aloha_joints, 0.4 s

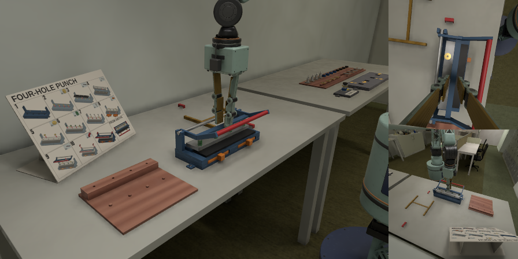R joints 51 30 117 0 33 129, 445 -510 118, 0 0 -100, 0 100 0, 28. Torso joints 37. Base. Camera 1210 102 486, -66 -65 -39, -70 71 0
[0.888, 0.521, 2.043, 0.001, 0.577, 2.253, 0.16, 0.037, 0.000, 0.000, 0.000]

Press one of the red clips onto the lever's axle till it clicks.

[0.940, 0.463, 2.057, 0.000, 0.619, 2.193, 0.29, 0.037, 0.000, 0.000, 0.000]
